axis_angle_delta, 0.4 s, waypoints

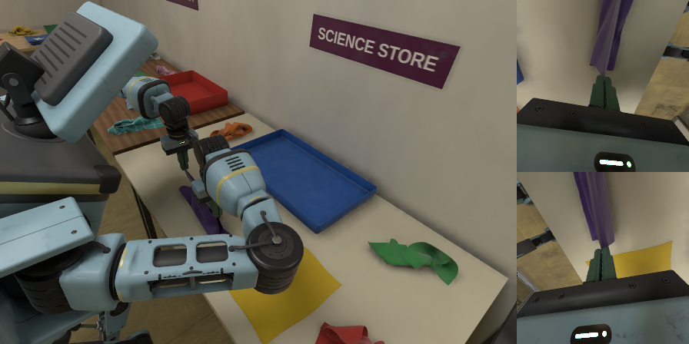R 428 -137 115, 1 0 -100, 99 -14 1, 2. L 465 115 115, 0 0 -100, -99 15 0, 2. Base. Camera 125 -643 714, 53 58 -62, 75 -66 2

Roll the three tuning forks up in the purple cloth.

right position: -0.5 0.1 -0.1; rotation: -0.76 0.64 -0.09 0.3; gripper: 0.3
left position: -0.5 0.1 -0.2; rotation: 0.93 0.36 0.09 0.3; gripper: 0.3
